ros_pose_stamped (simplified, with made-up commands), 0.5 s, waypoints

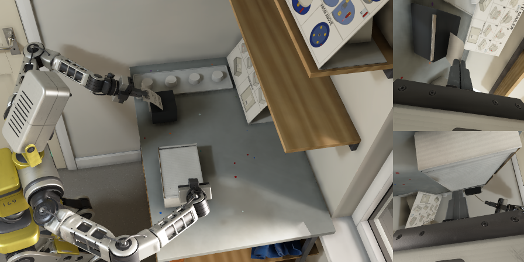R 544 -232 923, 25 77 -58, -96 29 -2, 0. L 534 212 954, 86 -22 -46, 44 -11 89, 0. Base. Camera 106 -1062 2433, 29 54 -79, 90 -43 4
right_pose: {position: {x: 0.5439, y: -0.2317, z: 0.9229}, orientation: {x: -0.534, y: 0.712, z: 0.264, w: 0.372}}
right_gripper: {position: 0.0000}
left_pose: {position: {x: 0.5336, y: 0.2118, z: 0.9543}, orientation: {x: 0.674, y: 0.523, z: 0.318, w: 0.413}}
left_gripper: {position: 0.0001}
base: {forward: 0.0000, left: 0.0000, turn_left: 0.000}

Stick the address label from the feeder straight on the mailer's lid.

right_pose: {position: {x: 0.5440, y: -0.2320, z: 0.9229}, orientation: {x: -0.534, y: 0.712, z: 0.265, w: 0.372}}
left_pose: {position: {x: 0.5361, y: 0.0277, z: 0.9755}, orientation: {x: 0.719, y: 0.547, z: 0.259, w: 0.342}}
left_gripper: {position: 0.0000}
